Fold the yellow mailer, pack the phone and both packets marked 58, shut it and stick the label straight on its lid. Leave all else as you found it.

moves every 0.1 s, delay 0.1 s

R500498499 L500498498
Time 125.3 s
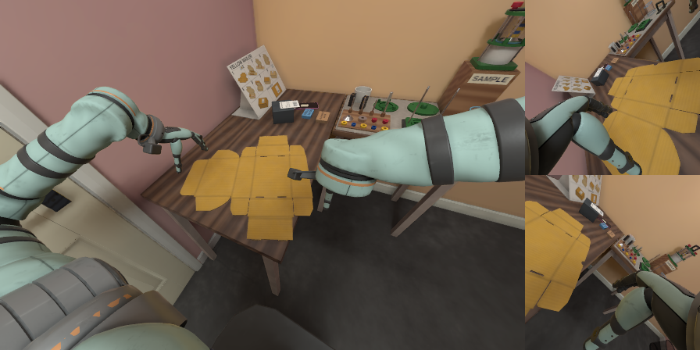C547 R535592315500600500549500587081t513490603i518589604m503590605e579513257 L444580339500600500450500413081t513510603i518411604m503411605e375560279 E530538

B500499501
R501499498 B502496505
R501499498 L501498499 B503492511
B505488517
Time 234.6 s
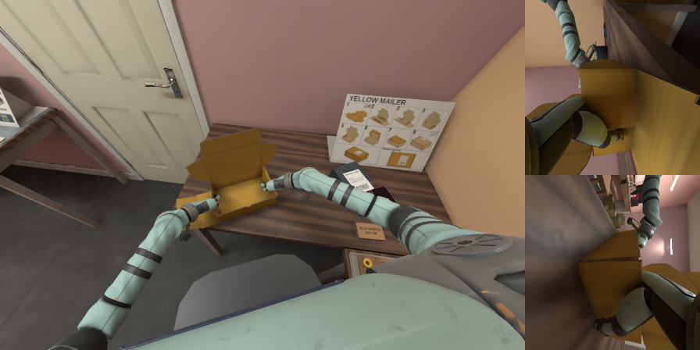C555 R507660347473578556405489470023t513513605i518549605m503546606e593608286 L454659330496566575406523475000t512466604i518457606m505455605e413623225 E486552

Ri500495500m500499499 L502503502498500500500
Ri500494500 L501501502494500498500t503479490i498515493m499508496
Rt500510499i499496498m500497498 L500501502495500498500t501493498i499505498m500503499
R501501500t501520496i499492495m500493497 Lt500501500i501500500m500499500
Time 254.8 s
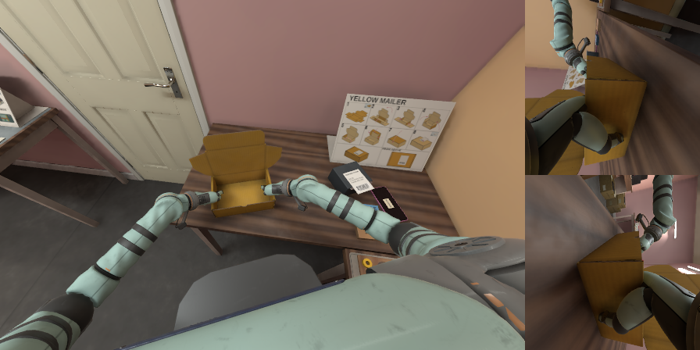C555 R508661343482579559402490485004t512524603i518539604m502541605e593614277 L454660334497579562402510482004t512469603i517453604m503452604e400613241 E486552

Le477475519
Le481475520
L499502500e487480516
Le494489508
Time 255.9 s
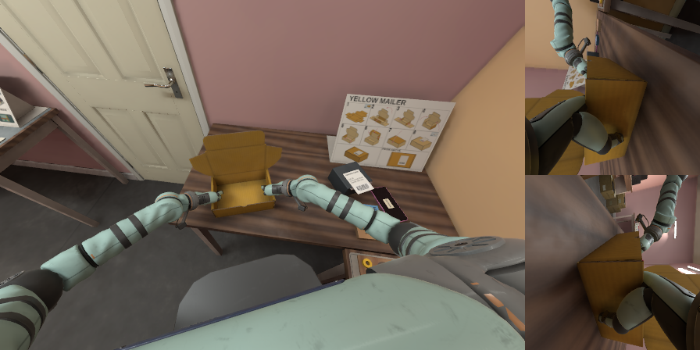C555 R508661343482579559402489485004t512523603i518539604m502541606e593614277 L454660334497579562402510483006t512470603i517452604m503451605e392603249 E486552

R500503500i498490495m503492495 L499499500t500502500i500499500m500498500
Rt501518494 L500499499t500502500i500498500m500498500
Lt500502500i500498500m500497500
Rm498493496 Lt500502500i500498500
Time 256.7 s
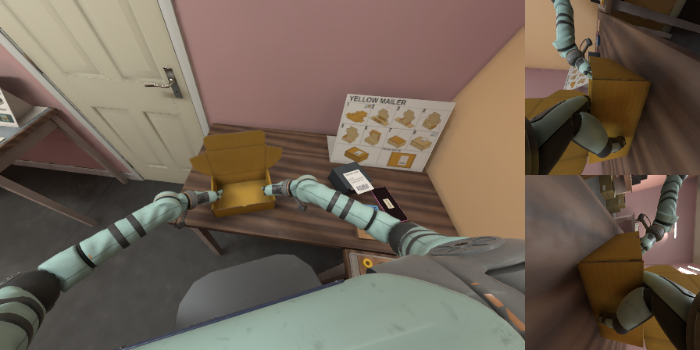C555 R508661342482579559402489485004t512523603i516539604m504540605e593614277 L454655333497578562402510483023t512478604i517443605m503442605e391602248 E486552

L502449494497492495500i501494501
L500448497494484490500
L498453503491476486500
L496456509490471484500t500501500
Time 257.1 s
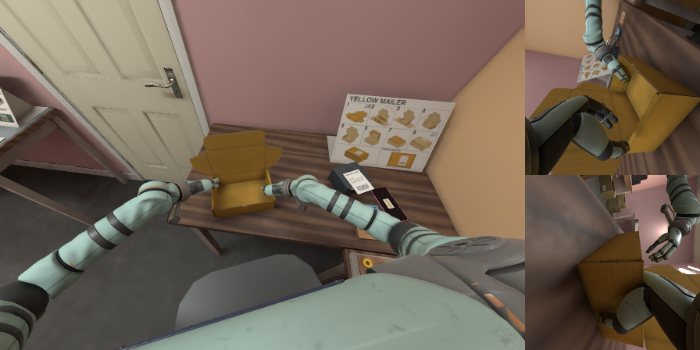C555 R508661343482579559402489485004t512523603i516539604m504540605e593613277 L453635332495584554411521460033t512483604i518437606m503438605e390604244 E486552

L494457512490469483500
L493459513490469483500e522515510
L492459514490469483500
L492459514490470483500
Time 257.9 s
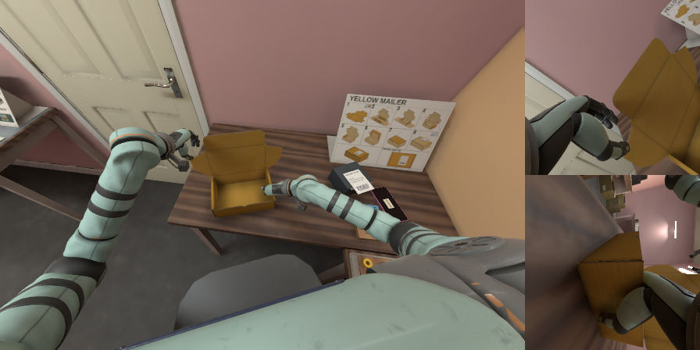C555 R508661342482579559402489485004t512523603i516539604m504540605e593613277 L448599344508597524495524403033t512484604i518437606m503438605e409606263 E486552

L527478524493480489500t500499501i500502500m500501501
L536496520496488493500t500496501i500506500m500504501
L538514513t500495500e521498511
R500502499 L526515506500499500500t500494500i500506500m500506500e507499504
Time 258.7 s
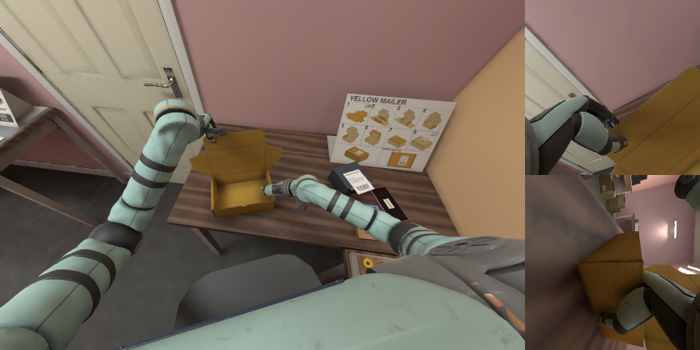C555 R508661342482579559402489485004t511523603i516539604m504541605e593613277 L463599352515597519517516403015t513475605i518448606m503447606e422602274 E486552

Lt500494500i500505500m500506500
Lt500494500
Rt502519494i500489494 Lt500495499i500504499m500502499
R500503499t503524491i500486492m500491494 Lt501488496i499510497m500505498
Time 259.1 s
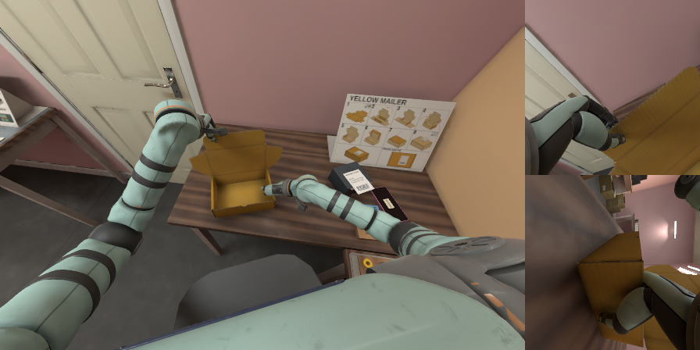C555 R508661342482579559402489485004t511523603i516539604m504541605e593613277 L463599352515597519517516403004t513469605i518453606m503453606e422602274 E486552

R500505499t503525491 L500499499501500500500t502479491i499516494m501508496
R500505499t503527490i498486494m500487494 L502500490509500502500t503474487i498519491m501510495
R500505499501500500500t504527490i498484492m499488495 L504502478519500504500
L505505472527500505500
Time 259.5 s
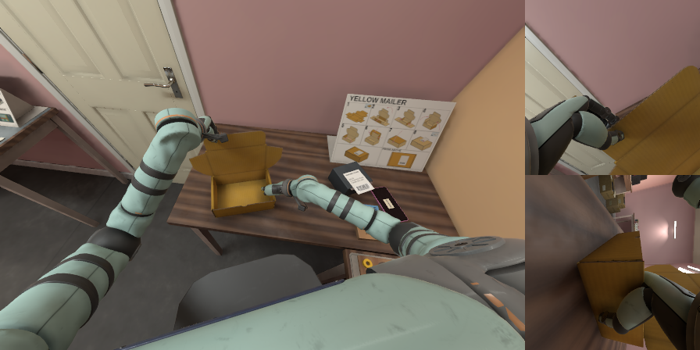C555 R508661342482579559402489485004t511524603i517539604m505540606e593614277 L464599348512594533517531406000t513466604i520456605m504456604e419607268 E486552

L505508473530500505500m500508496
L504510479530500505500e475514461
L503512487530501505500e478508468
L501513500527501505500e486505478
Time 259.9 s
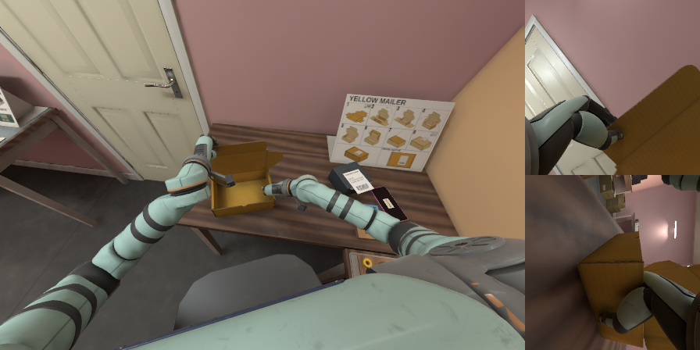C555 R507661343482579559402489485004t511523604i517538604m504540606e593614278 L465601341505570571513570430000t513465603i519455606m504455605e410614253 E486552

L499514513522501504500t503478489i497520490e494502490
L498517519521500504500t503478488i497519490e499502496
L498521518522500505500
L498523514520501504500
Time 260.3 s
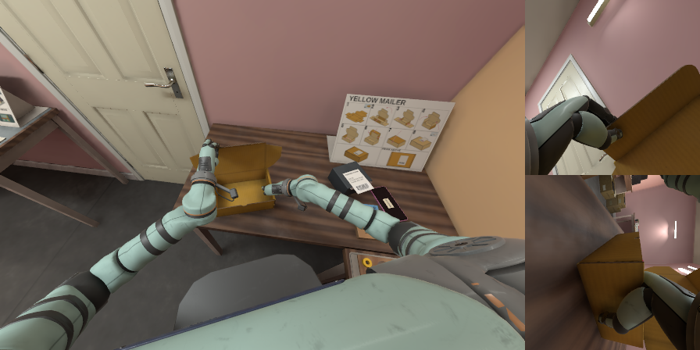C555 R508661343482579559402489485004t511523604i517538604m504540606e593614278 L464606347501542591508590458000t513464603i519454606m504454605e409615250 E486552

L499523510518501504500
L499523510517500504500
L499522510515500503500
L500515508510501502500
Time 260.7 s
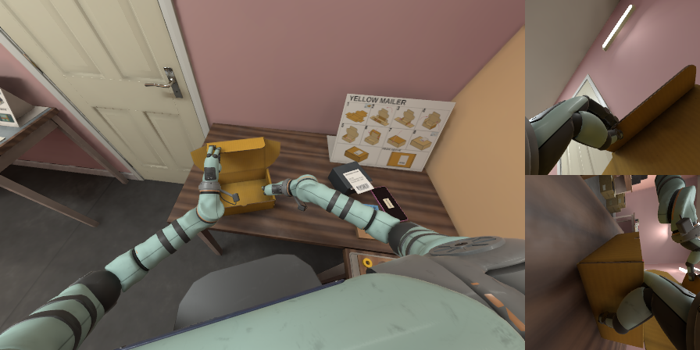C555 R508661343482579559402489485004t511523604i517538604m504540606e593614278 L464614351500516599503599484000t513465603i519456605m504455605e414616251 E486552

hold
Lt504476488i497517492
hold
L500501501t503479490i497514493m500508496
R501503500 L501497498496500499500t501491497i499506498m500503499
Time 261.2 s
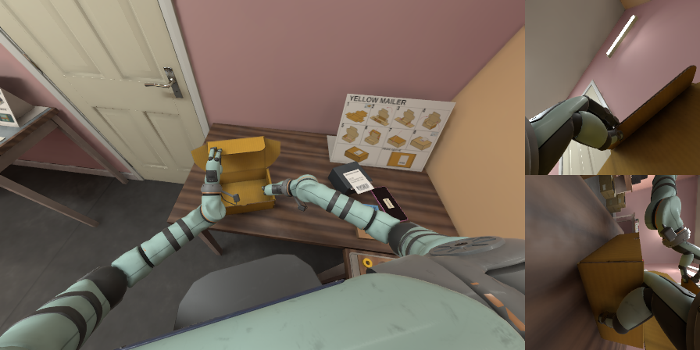C555 R508661343483579559402490485004t511523604i517538604m504539606e593614277 L464615351501513599502599487000t513466603i519456605m504455605e415616252 E486552

R502502500 L503492494494501499500t500500499i499499500m500499500
R503500500 L503489490492501499500t499500499i497497500m500498500
R505498500t503524492i499486493m500490494 L501486484489500499500t500501499i499498500m500497500
R504498500t501510498i500494498m500496498 L496480471483498498500t500502500i500498500m500497500e484502475
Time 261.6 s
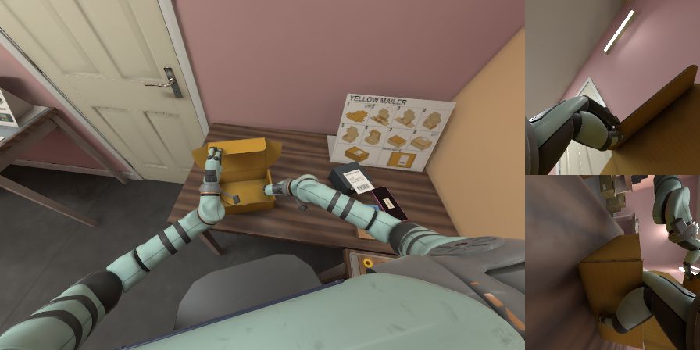C555 R509661342483579559402490485004t512523604i517539604m504540606e594613277 L465611347502522597504597477001t513468603i519454605m503453605e411617247 E486552

R502498499t500499500i500499500m500500499 L490472457477496497500t500504500i500496500m500496500e483502469
Rt500499500i500501501m500501500 L476476457470494498500t500510501i500489500m500490501e483499472
Rt500499500i500503501m500502500 L461487467464494499500t500516501i499484500m500487500e482495483
Rt500499499i500503500m500502500 L451504484460499501500t500519501i499481500m500483500e471483497
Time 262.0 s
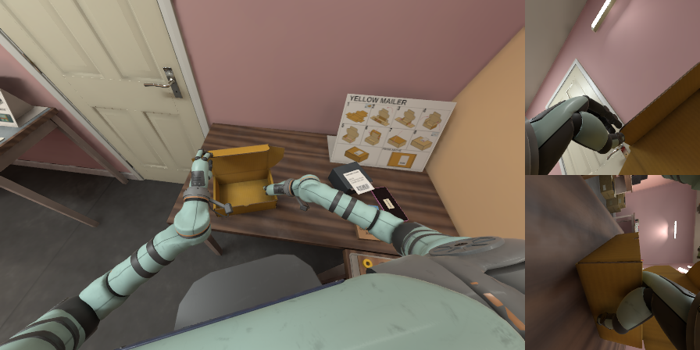C555 R509661342482579559402489485008t512520604i517540605m504541606e594613277 L457604331497558581510581442014t513473604i519447605m503446605e403617236 E486552

Rt500497499i499505500m500505500 L444518499459505503500t500505500i499494500m500494500e457466508
R499497501t500492499i499516500m500514499 L450524504462514505500t500501500m500499500
R500493500t500488500i500520501m500523501 L462527501466522505500t500501500i499501500m500500501
R501481498i501520501m500517500 L469527498468525505500m500499500
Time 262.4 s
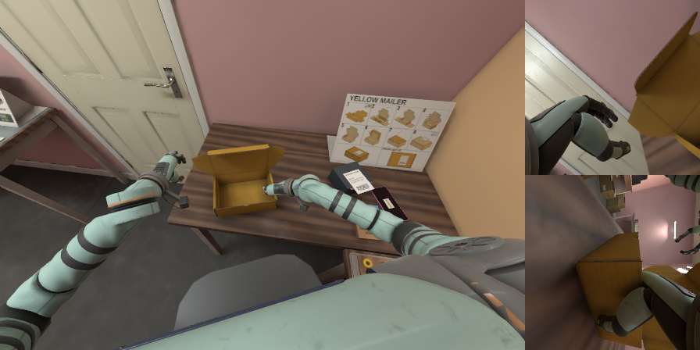C555 R509660342482579559402489485021t512516603i517549605m504549606e595612276 L436613328499593536494536407033t513483604i518437606m503437605e383597238 E486552

R501467495t501495501i501513500m499512499 L472526498469525504500m500498500e477453518
R503453493t501500501 L482516499479517502500t500501500
R508445491t501503501i500502500 L494504499
R527463483499491498500t500498500i500506500m500507500e535468503
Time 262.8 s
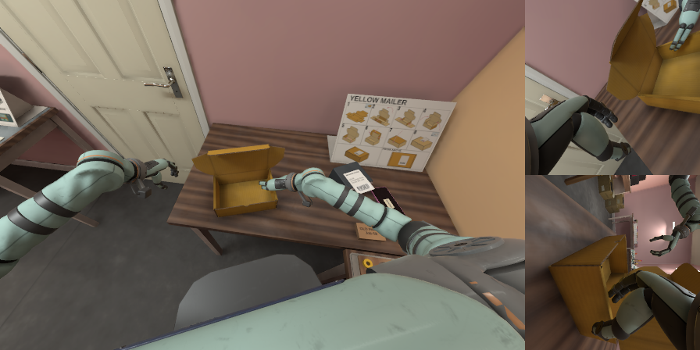C555 R510644340482578559402489485044t513509604i518565605m503564605e601608277 L426623327500600501465501406038t513486604i517436606m503436605e377584243 E486552

R549490475498481496500t500491500i500511500m500512500e551448499
R562503472497476494500t500485500i500516500m500516500e550441494
R566506473497474493500t500489500e539450488
R565507474497473494500
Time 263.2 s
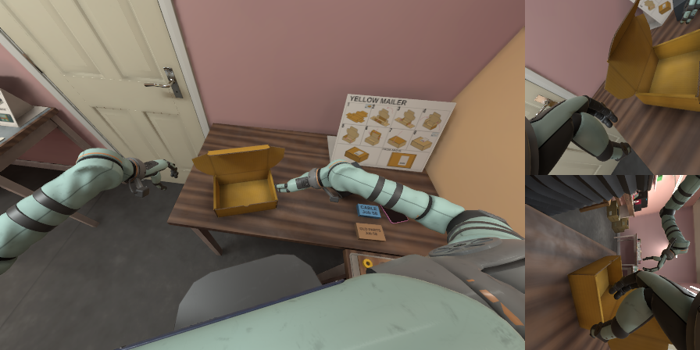C555 R531639330473582551409496458066t513499605i518578606m503577605e620586274 L426623326500600500465500406038t513486604i517436606m503435605e376584244 E486552

R564506474496473494500m500503500
R563505473496473494500 L499499499
R563506472497473494500
R564506472497474493500
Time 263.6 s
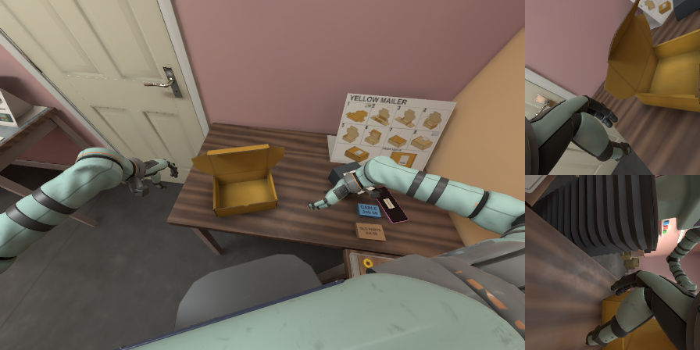C555 R558642317463587534433500426073t513497605i518582606m503582605e628573267 L426623326500600500465500406038t513486604i517436606m503435605e376584243 E486552

R564506473496474493500
R563507473496473493500
R562509473497473493500
R553518476497477493500
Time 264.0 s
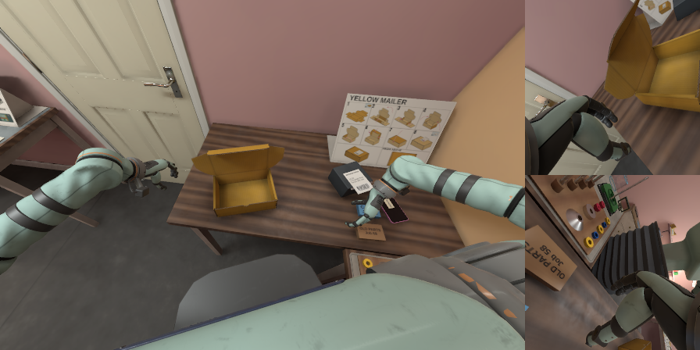C555 R586645305462591515467502405073t513496605i518582606m503582605e630565265 L426623326500600500465500406038t513486604i517436606m503435605e376584244 E486552

R542528481497482494500
R525522488498489497500
R509508495
R502501498500499499500
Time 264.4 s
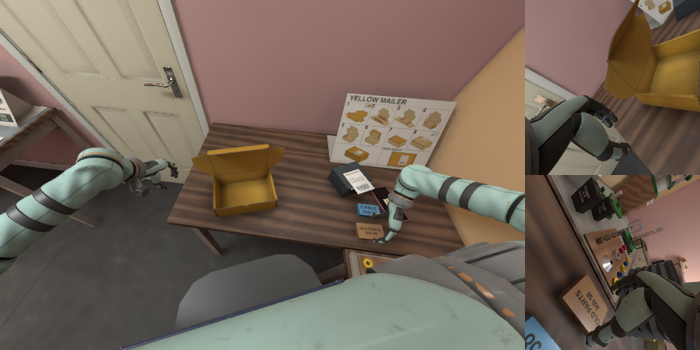C555 R601655298465593503489500401073t513496605i518582605m503582605e629569265 L426623326500600500465500406038t513486604i517436606m503435605e376584244 E486552

hold
R499498499
hold
hold
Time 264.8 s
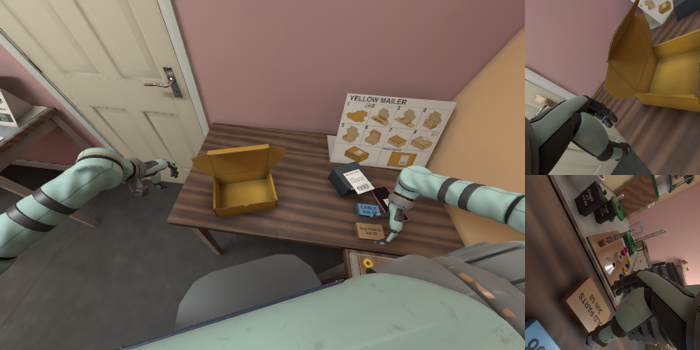C555 R601655298465594503490500401073t513496605i518582606m503582605e629569265 L426623326500600500465500406038t513486604i517436606m503435605e376584244 E486552

L499498498
hold
L499499499
hold
hold
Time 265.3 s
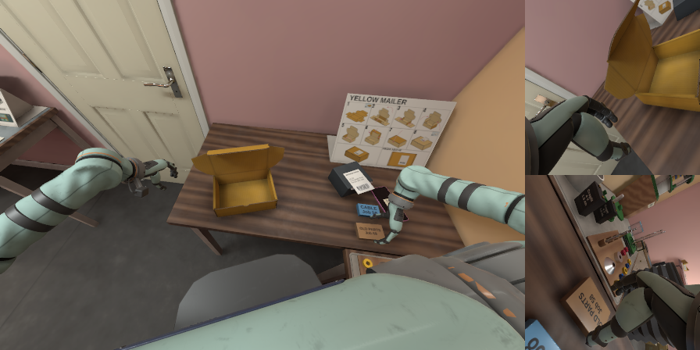C555 R601655298465594503490500401073t513496605i518582605m503582605e629569265 L425623326500600500465500406038t513486604i517436606m503435605e376584243 E486552

R500510500501499499500
R501521501501498499500t500503500i500498500m500498500
R501519500500498499500t500508500i500492500m500492500
R500512499t500512500i500489500m500488500
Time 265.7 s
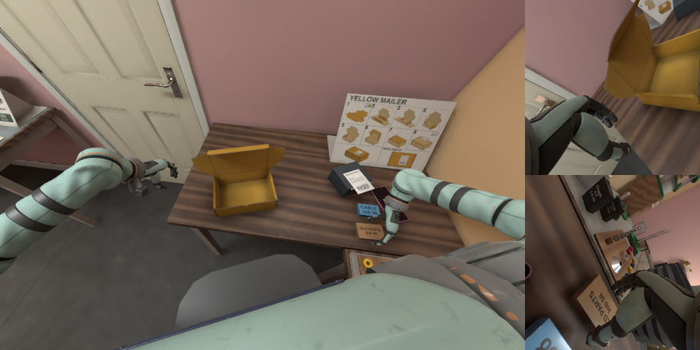C555 R601661299466594503492500400068t513499605i518579606m503580605e628575266 L425623326500600500465500406038t513486604i517436606m503435605e376584243 E486552

R500505499t500511500i500489500m500488500
Rt500511500i500489500m500488500
Rt500501500i500499500m500500499
Rt500506500i500498500m500500499
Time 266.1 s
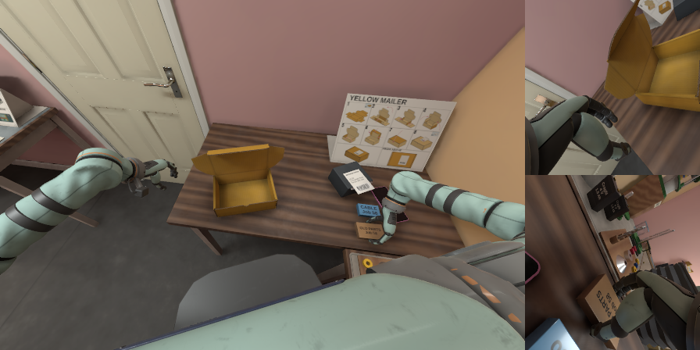C555 R602663299466594503492500400054t513505605i518571606m503571606e627577266 L425623326500600500465500406038t513486604i517436606m503435605e376584244 E486552

Rt500511500i500497500m500500499
Rt500512500i500495500m500498500
Ri500493500m500496500
Rm500495500
Rt500510499
hold
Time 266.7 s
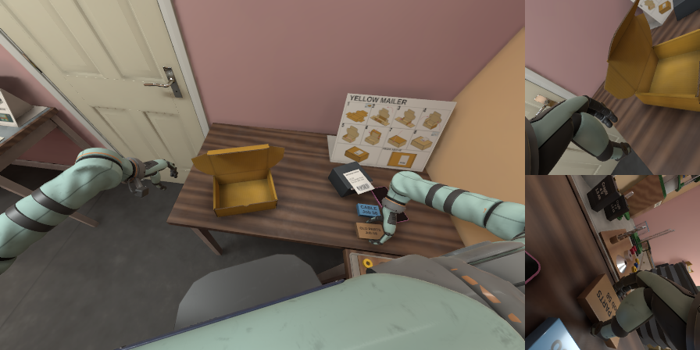C555 R602663299466594503492500400053t513507605i517572606m503572605e627577266 L425623326500600500465500406038t513486604i517436606m503435605e376584243 E486552

R499495499
R494476498501503500500
R487459498501506500500
R467466501500512500500
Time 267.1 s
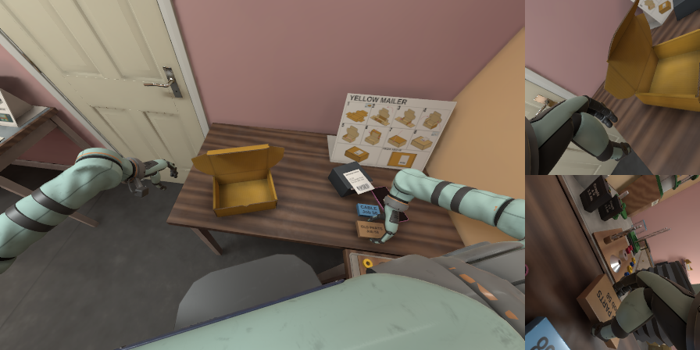C555 R599654299467594505488501401053t513506604i518572606m503572605e629568265 L425623326500600500465500406038t513486604i517436606m503435605e376584243 E486552

R448483504500517501500
R441490507500520501500
R440490509500520501500e495510509
R439489510500520501500
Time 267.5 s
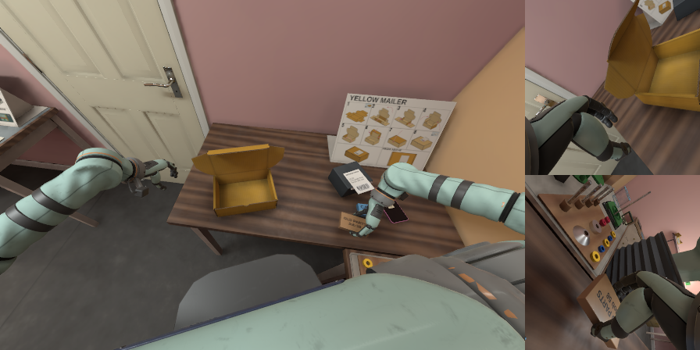C555 R575649302470594514461501408053t513506604i518572606m503572605e629570267 L425623326500600500465500406038t513486604i517436606m503435605e376584244 E486552

R439488510500520501500
R440489509500520501500
R439489509500521501500
R439488510500521501500
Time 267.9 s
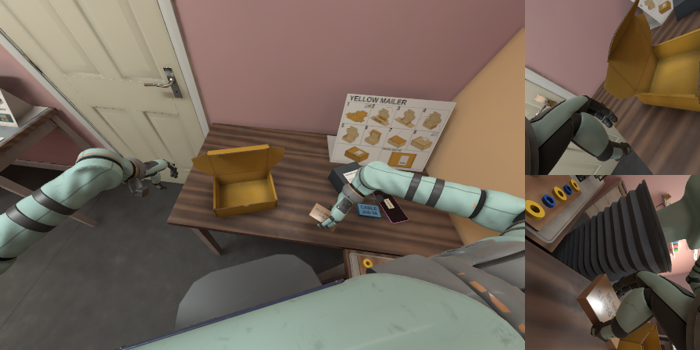C555 R549645307475594522435501424053t513506604i518572606m503572605e624578273 L425623326500600500465500406038t513486604i517436606m503435605e376584243 E486552

R439488510501520501500
R439489510501520501500
R439489510500520501500e468532523
R439489512500520501500e461535523
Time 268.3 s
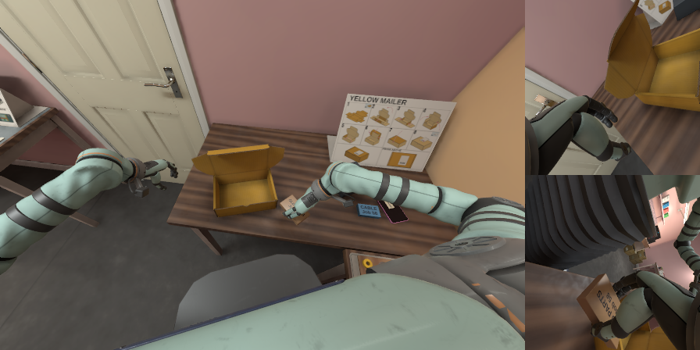C555 R523641312483594528415501447053t513506604i518572606m503572605e613590282 L425623326500600500465500406038t513486604i517436606m503435605e376584243 E486552

R440490514501520501500e455534523
R441492518501521501500e449531523
R442493522501520501500e444527522
R444495526501515501500e442520522
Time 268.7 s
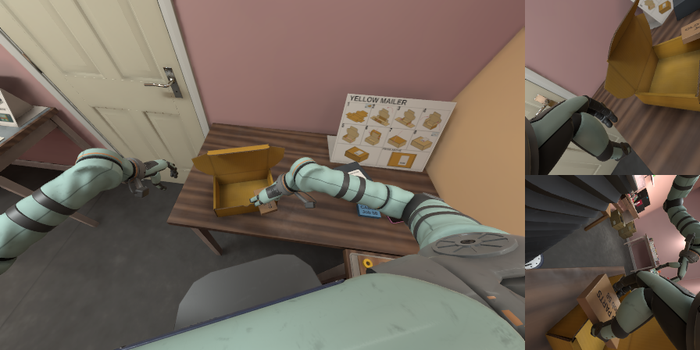C555 R498638320492594532403501474053t513506604i518572606m503572605e592603292 L426623326500600500465500406038t513486604i517436606m503435605e376584243 E486552

R446499527501509500500e443512520
R450510526501504500500
R457524522
R474540513
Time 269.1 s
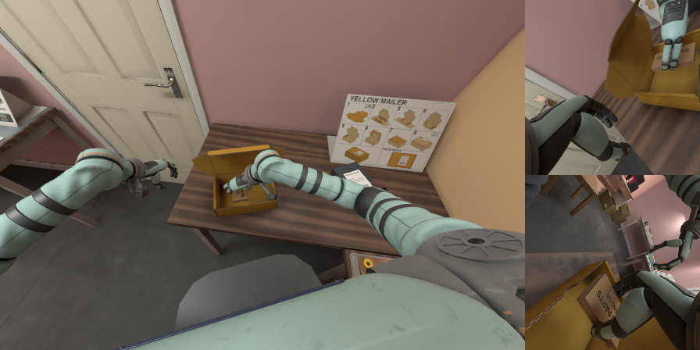C555 R477644332495594533402501482053t513506604i518572606m503572605e570608299 L426623326500600500465500406038t513486604i517436606m503435605e377584243 E486552

R490549505
R498542501
R501528499
R502514499
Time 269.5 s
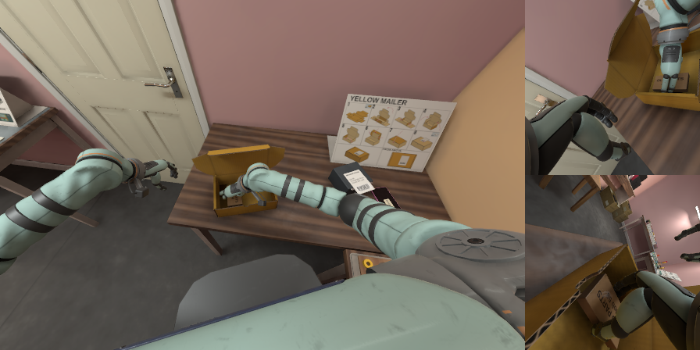C555 R474662333495594533402501482053t513506604i518572606m503572605e564612295 L426623326500600500465500406038t513486604i517436606m503435605e377584243 E486552

hold
hold
R500499500500500500500
hold
hold
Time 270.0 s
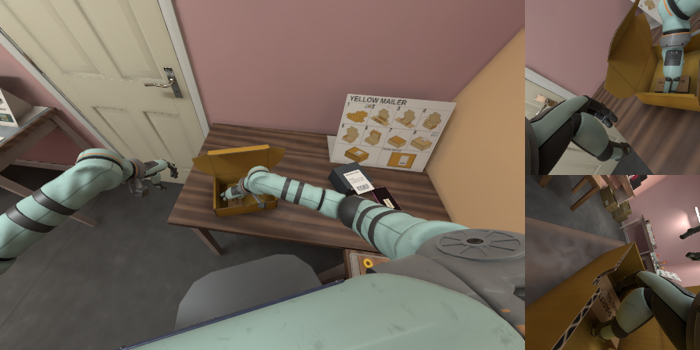C555 R474663334494594533402500482053t513506604i517572606m503572605e564612295 L426623326500600500465500406038t513486604i517436606m503435605e377584243 E486552

hold
R501498499500500500500
Rt501511500
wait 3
Rt500505500i500497500m500498500
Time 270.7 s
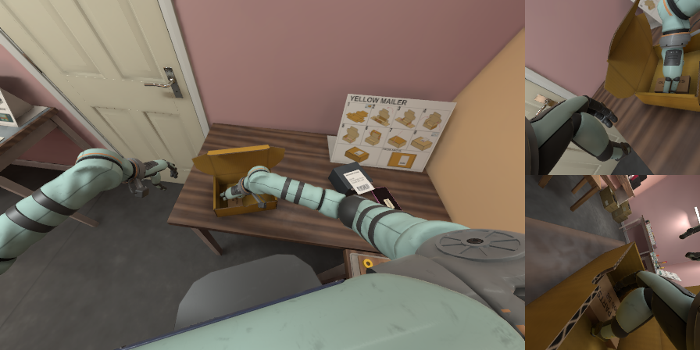C555 R474662333494594533402500482055t513505605i518573606m503573606e565612295 L426623326500600500465500406038t513486604i517436606m503435605e377584243 E486552

Rt500499500i500501500m500501500
Rt500499500
Rt500498500i500502500m500502500
Rt500498500i500502500m500503500
Rt500499500i500501500m500501500
Rt500496500i500504500m500505500
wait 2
Ri500502500
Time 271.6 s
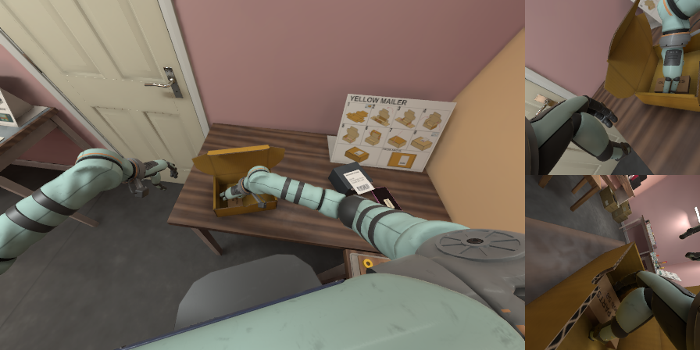C555 R474662333494594533402500482065t513501605i518577606m503578606e565612295 L426623326500600500465500406038t513486604i517436606m503435605e377584243 E486552

R501485496t500498500i500502500m500502500
R503464491i500502500
R504451488
R503446486500500499500m501500500
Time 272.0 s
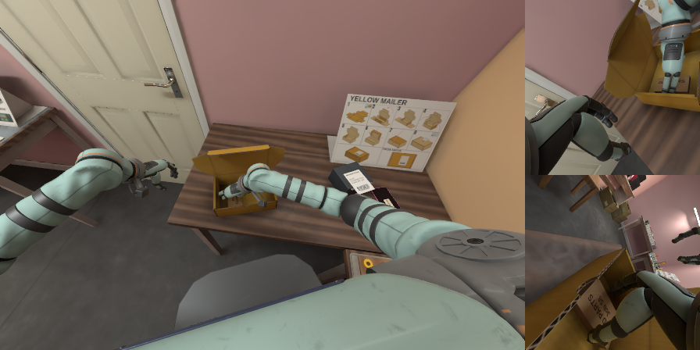C555 R474652331494594534402500482069t513499605i518579606m503580606e568610297 L426623326500600500465500406038t513486604i517436606m503435605e377584243 E486552

R520455489500499499500t500501500
R546469494500495500500t500506501i500497501m500498500e544486501
R564479497500489500500t500502500i500499500e560479495
R569481498500483500500t500502500m500499500e563470493
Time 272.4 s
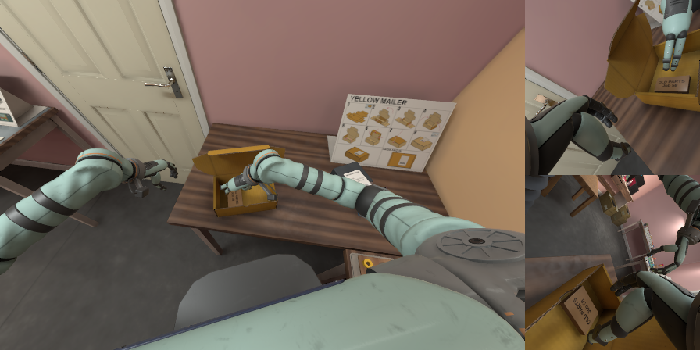C555 R488636327493594534403501477066t513501605i518579606m504579606e585603298 L426623326500600500465500406038t513486604i517436606m503435605e377584243 E486552

R570483497500479500500t500505500i500497500m500499500e560465490
R569485496499478500500t500499500i500500499e555464485
R568489495499478500500t500501500e548466479
R569495493500478500500t500504500i500498500m500497500
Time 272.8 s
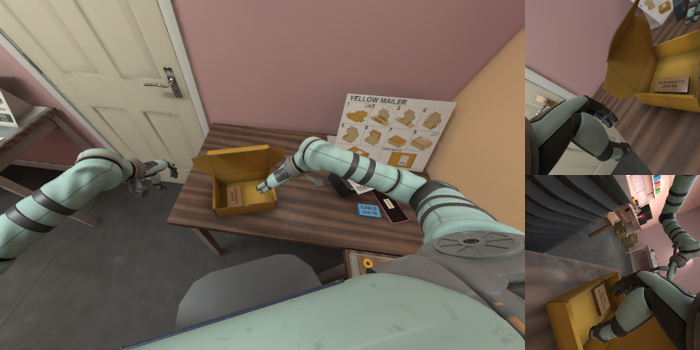C555 R516629326482594530414500449062t513503605i518577606m503578606e609588291 L425623326500600500465500406038t513486604i517436606m503435605e376584243 E486552

R569504490500478500500t500498500i500501500m500499500
R567511488500479500500t500498499
R566516486500478500500i500501500
R565520485500478500500
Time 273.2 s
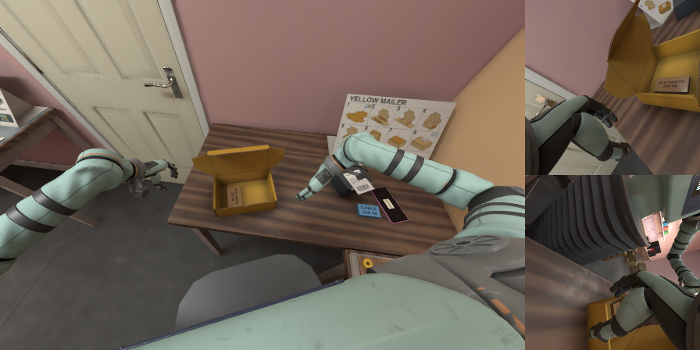C555 R546632321473593524435500424063t513502605i518578605m503577606e622578279 L425623326500600500465500406038t513486604i517436606m503435605e376584243 E486552

R564521485500478500500t500499500
R564521484500478500500
R564521484500478499500
R565521485500478499500
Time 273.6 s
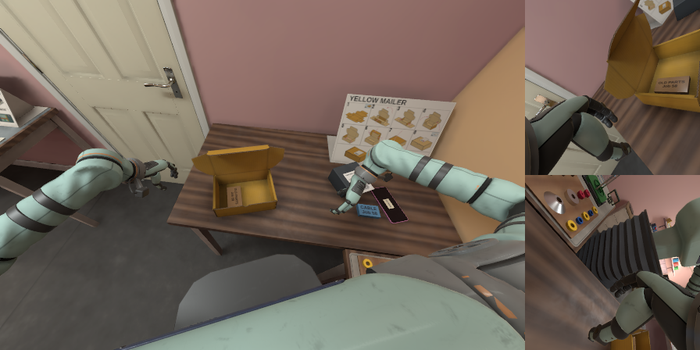C555 R573642315465593513464500407064t513501604i518578605m503577606e626573272 L425623326500600500465500406038t513486604i517436606m503435605e376584243 E486552

R565518490500482499500
R565514498500488499500
R553515510500494499500
R534519522
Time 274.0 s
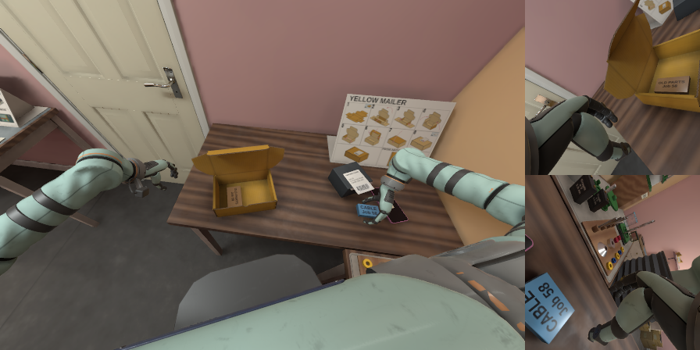C555 R601649313463593505486500401064t513501604i518578605m503577606e626575272 L425623326500600500465500406038t513486604i517436606m503435605e376584243 E486552

R517515521
R505506510
hold
hold
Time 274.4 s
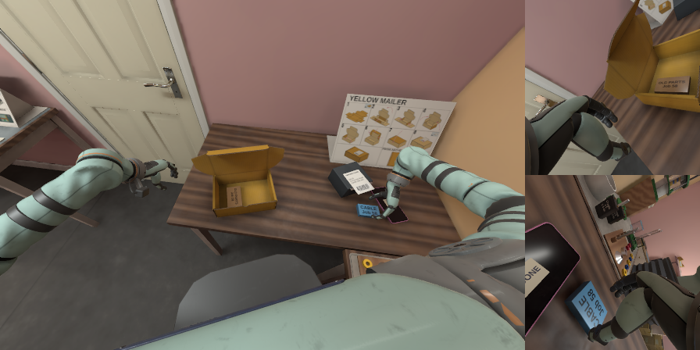C555 R607655319463593505486500401064t513501604i518578605m503577606e622580276 L425623326500600500465500406038t513486604i517436606m503435605e376584243 E486552

hold
hold
R501511500
R501522500501500501500t500503500i500498500m500497500
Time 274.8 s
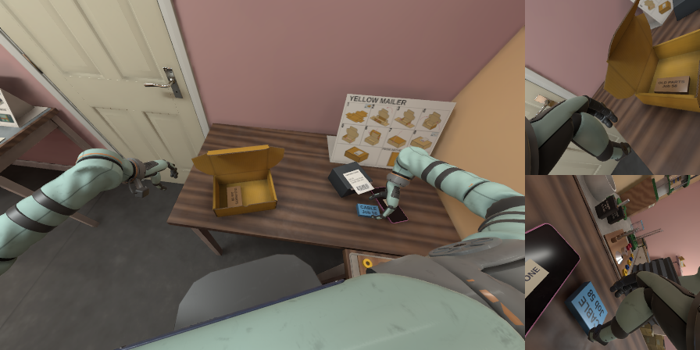C555 R607655319464593505486500401064t513501604i518578605m503577606e621581278 L425623326500600500465500406038t513486604i517436606m503435605e376584244 E486552

R500520500t500508500i500492500m500492500
R499512499t500512500i500489500m500488500
R499505498t500512500i500489500m500488500
Rt500511500i500489500m500495500
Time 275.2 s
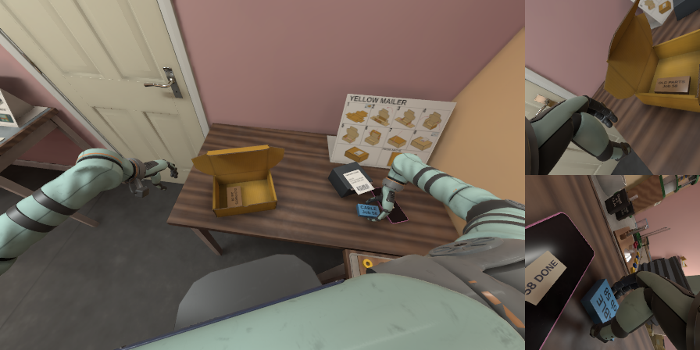C555 R607663319462592505486500401048t513509605i517570605m503569606e618586278 L425623326500600500465500406038t513486604i517436606m503435605e376584243 E486552

Rt500498500i500495500m500500499
Rt499500500i501500500m500498499
Rt500505499i500498499m500496499
Rt500511499i500495499m500495499
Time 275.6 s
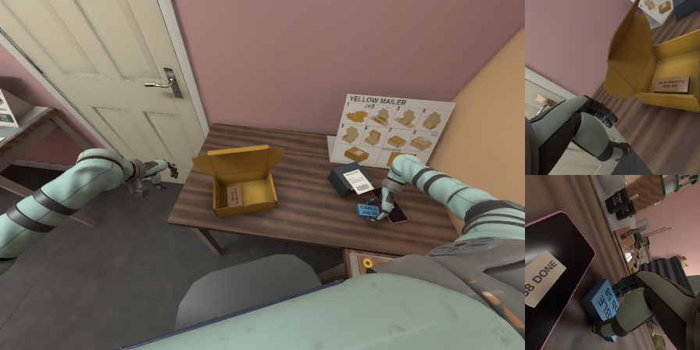C555 R608663319463593505486500401046t513509605i517568606m503567605e618586278 L425623327500600500465500406038t513486604i517436606m503435605e376584244 E486552

Rt501512498i500493499
Rt501511499i500492500m500494499
Rt501511499
hold
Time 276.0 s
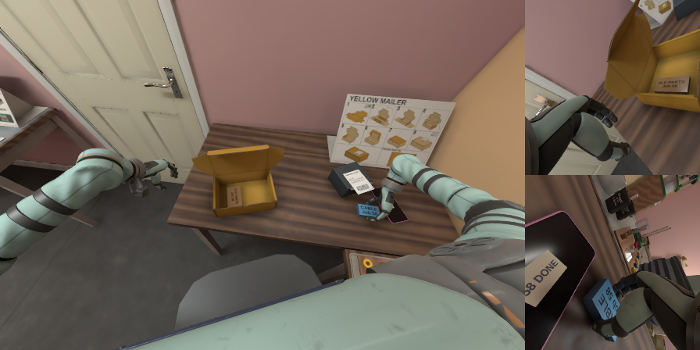C555 R608663319463593505486500401043t513511604i517567605m503567605e618586278 L425623326500600500465500406038t513486604i517436606m503435605e376584243 E486552

R500499500t500511499i500493499
R499495500500501500500
R496475497500506500500
R491455493501512500500
